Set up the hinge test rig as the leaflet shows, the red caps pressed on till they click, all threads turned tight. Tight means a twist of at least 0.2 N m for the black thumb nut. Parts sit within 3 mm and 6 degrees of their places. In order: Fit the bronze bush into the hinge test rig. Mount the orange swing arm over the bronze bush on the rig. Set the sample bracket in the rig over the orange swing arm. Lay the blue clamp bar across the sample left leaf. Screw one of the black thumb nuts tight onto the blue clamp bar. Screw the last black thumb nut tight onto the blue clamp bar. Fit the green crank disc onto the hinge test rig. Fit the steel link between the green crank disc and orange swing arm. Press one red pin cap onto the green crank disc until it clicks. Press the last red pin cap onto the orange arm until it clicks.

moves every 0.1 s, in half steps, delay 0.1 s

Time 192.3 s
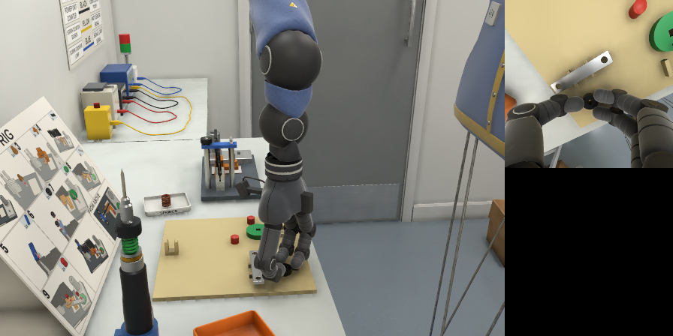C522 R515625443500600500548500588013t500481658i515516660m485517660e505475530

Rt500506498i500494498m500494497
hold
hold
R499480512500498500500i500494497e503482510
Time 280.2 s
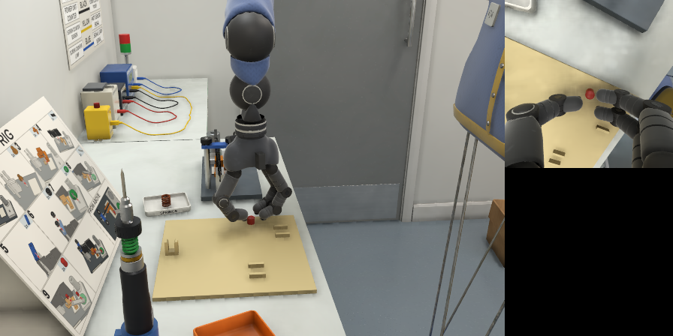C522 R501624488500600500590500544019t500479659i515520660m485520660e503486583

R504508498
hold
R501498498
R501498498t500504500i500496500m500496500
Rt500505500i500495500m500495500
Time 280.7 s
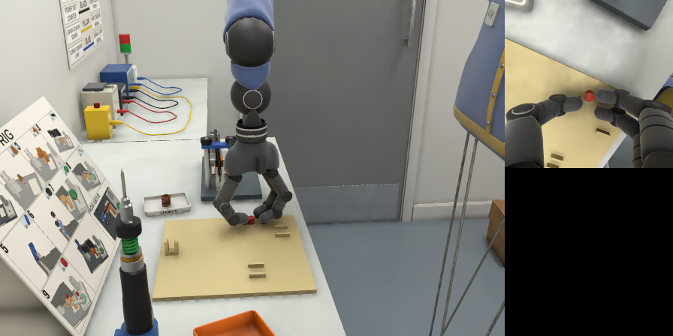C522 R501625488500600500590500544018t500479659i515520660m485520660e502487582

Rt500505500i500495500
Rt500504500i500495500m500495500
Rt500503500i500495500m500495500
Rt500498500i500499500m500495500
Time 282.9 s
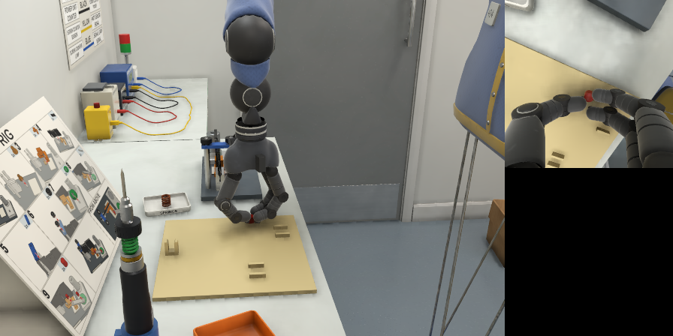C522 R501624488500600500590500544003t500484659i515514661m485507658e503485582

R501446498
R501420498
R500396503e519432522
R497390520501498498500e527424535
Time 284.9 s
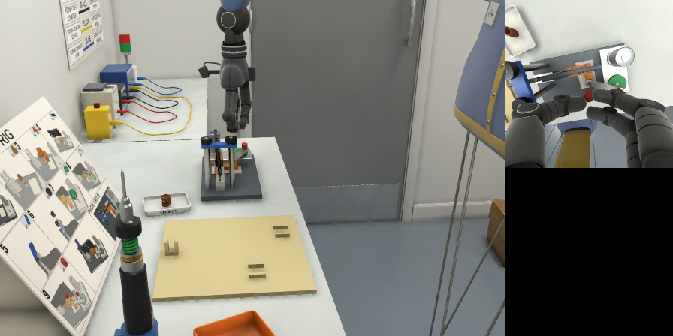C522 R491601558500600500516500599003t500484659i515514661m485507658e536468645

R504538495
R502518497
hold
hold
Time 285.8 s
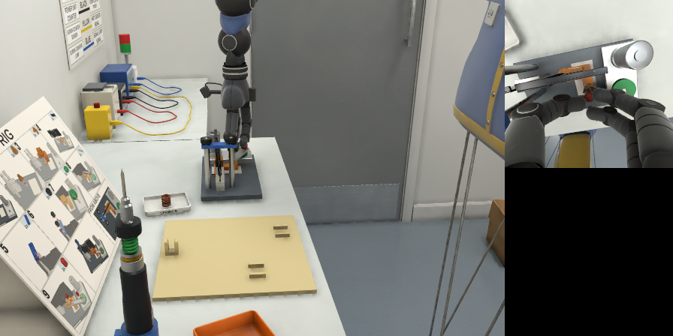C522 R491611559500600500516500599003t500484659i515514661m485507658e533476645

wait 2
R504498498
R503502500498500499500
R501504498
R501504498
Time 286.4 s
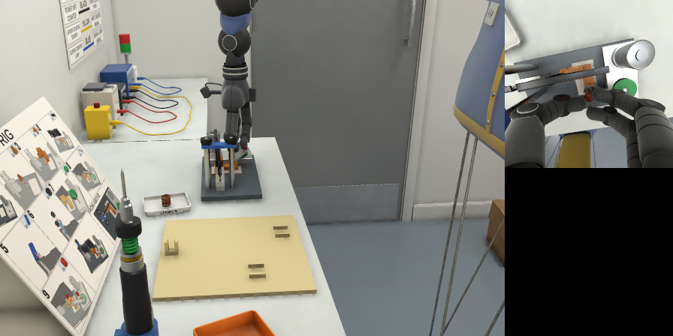C522 R491611559500600500516500599003t500484659i515514661m485507658e533476645

R501504498
hold
R504500498
R504500498
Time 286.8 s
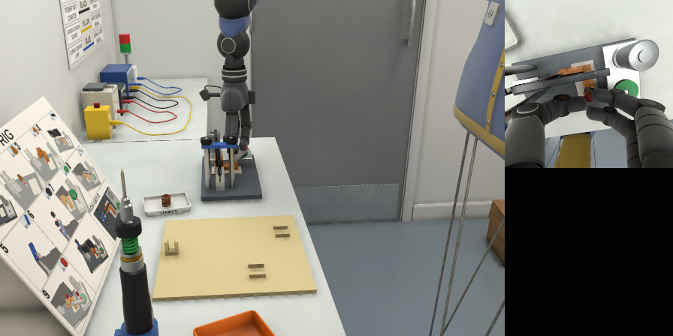C522 R491612559500600500516500599003t500484659i515514661m485507658e533477645

R501502498
R501502498
R502502497
R502504497
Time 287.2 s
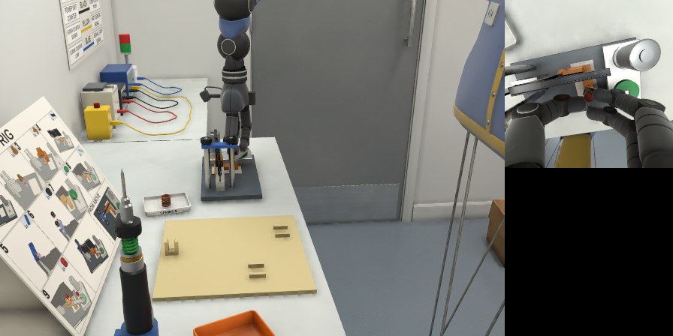C522 R491613559500600500516500599003t500484659i515514661m485507658e533477645

R503506500
R503508500
R501506498
R502500497
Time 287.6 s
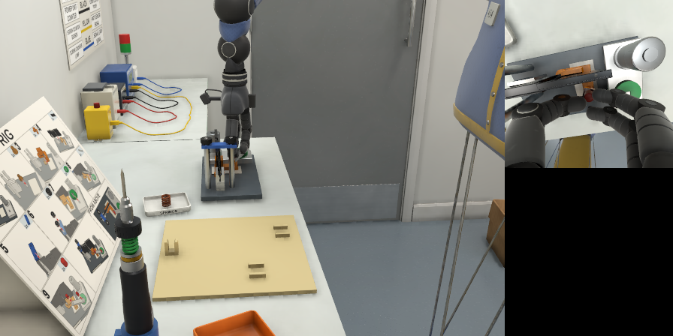C522 R491615559500600500516500599003t500484659i515514661m485507658e532479645

hold
R501498498
hold
hold
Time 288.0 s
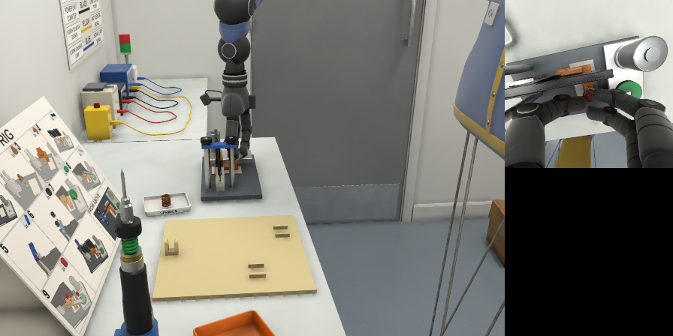C522 R491615559500600500516500599003t500485659i515514660m485507658e532479645

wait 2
Rt500506497i500491496m500498500
R504502498t500511493i500487493m500494497
R504506498t500516490i500483491m500491495
R501508498
R503512500t500516490i500481490m500495497
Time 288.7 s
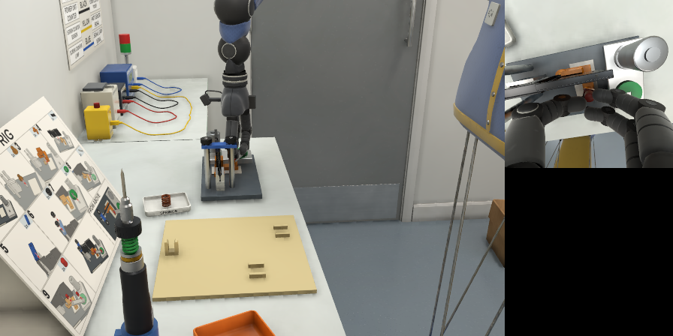C522 R491616558500600500516501599000t500485658i515515660m485501655e532479645

R503514500t500516490
R503518500501500498500
R501498498500500500500t500517490i500482492
hold
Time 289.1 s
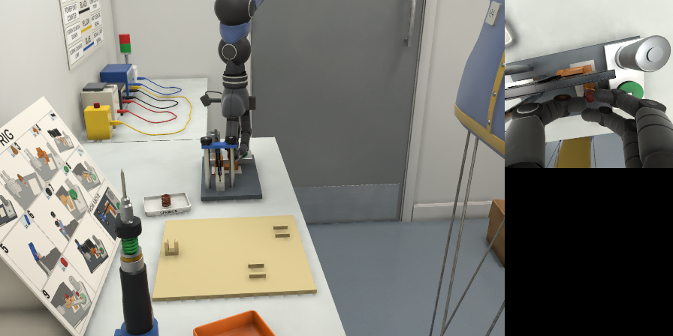C522 R491616558500600500516500599000t500486658i515516660m485499654e532479645

Ri500480491m500497499
hold
R503500500
Rt500517489i500479490m500496498
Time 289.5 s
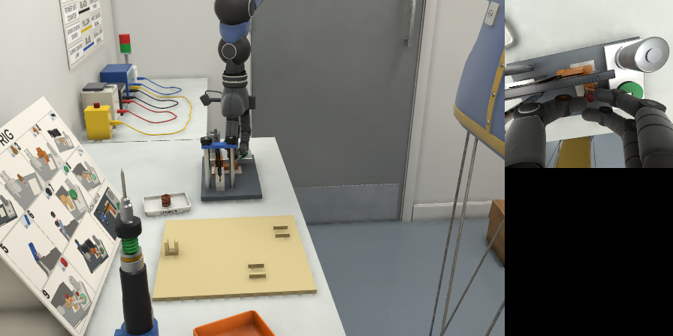C522 R490616558499600500516500599000t500487659i515516661m485500655e532479645

R503500500501500498500t500513491i500484492m500497498
Rt500505498i500494498m500499500
R503498500t500499500i500501500m500501500
Rt500498500i500502500m500503500
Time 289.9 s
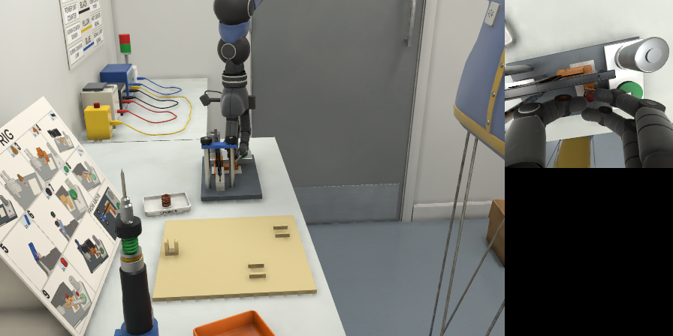C522 R490615558500600500516500599000t500486659i515516662m485499655e532479644

R503496500t500496500i500504500m500504500
Rt500495500i500505500m500505500
Rt500493499i500506499m500515502
R504494498t500496500i500502499m500515504
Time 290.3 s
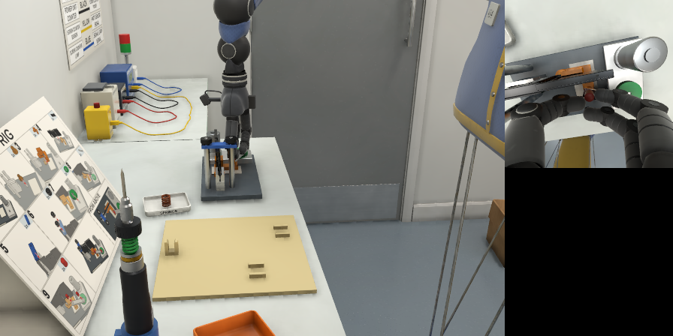C522 R491615559500600500516500599007t500482659i515519661m485504655e532479645

R504490498t500498500i500500499
R501478498i500498499m500506502
R501460498m500503501
R501428498m500502501
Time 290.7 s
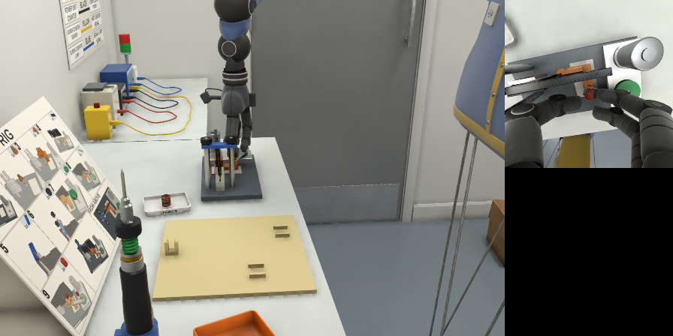C522 R491613559500600500516500599018t500478659i515521660m485517659e533478645

R504402498t500497500i500503500m500505501e526448512
R514390498t500489500i500512500m500513501e530440510
R526390499t500484504i500520508m500520508e535444513
R533406502t500482513i500519515m500519515e537456520
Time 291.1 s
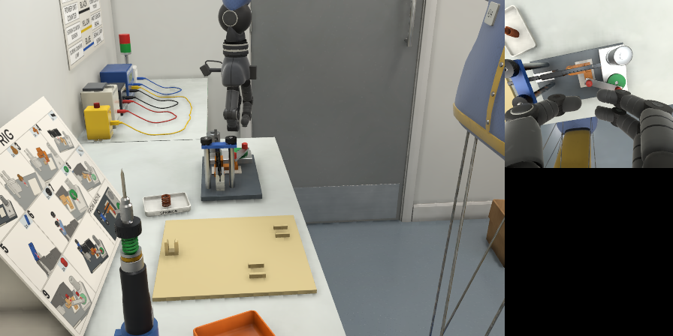C522 R492594559499600500516500599025t500475659i515523660m485523660e538467648

R538428503t500485515e533468519
R533448502
R524466501i500504503m500504503
R514482498t500498501i500503502
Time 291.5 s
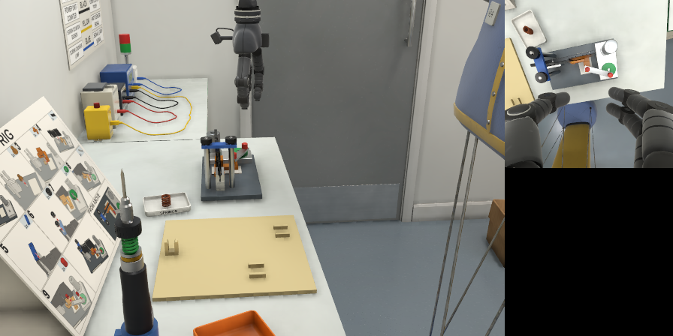C522 R499578560499600500516500599064t500455674i515543675m485542675e546459651

Rt500501500
Rt500501500m500501501
Rt500499500
hold
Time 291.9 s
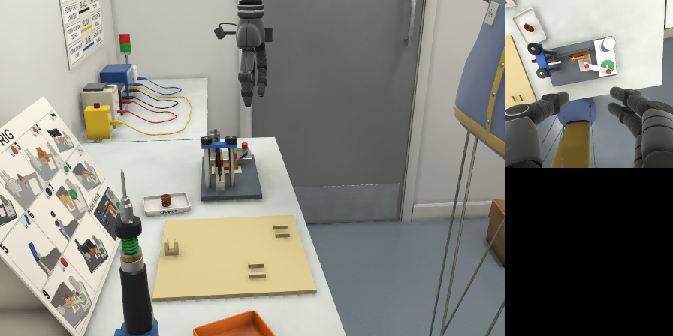C522 R501576560500600500516500599068t500454675i515546676m485545676e546458652

hold
hold
hold
hold
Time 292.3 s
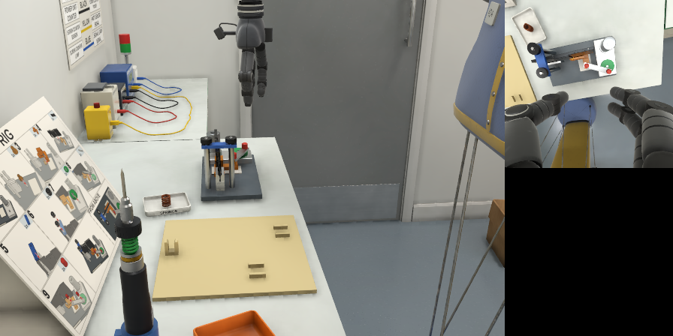C522 R501576560500600500516500599070t500453675i515546677m485545677e546458652

hold
hold
hold
hold
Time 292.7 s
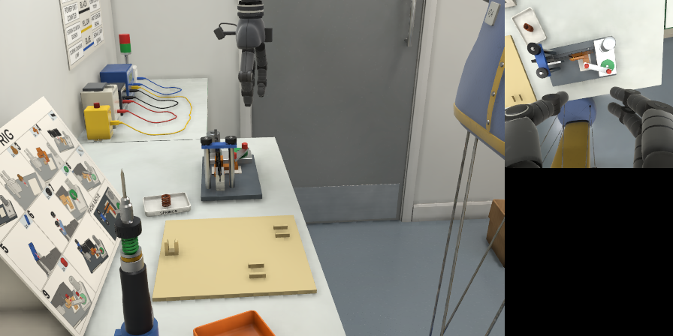C522 R501576560500600500516500599070t500453675i515546677m485545677e546458652

done
